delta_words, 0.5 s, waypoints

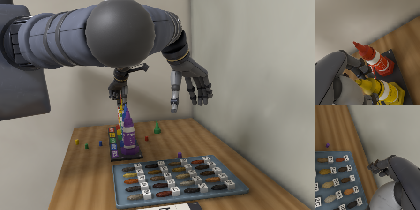R 68 158 856, 0 100 0, 57 0 82, 96, tips 15 -12 123, 21 106 124, 4 106 125, -13 107 122, -28 104 102. L -166 259 1436, 0 100 0, 35 0 -94, 26, tips 15 -25 125, 24 -66 126, 6 -65 126, -10 -40 66, -21 -39 59. Base. Camera 395, -1 18 98, 100 5 0

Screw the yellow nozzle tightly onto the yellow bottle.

R right 0 L right 0 close 17t501481496i498509498m500505498r500500496l501500496 B500500500
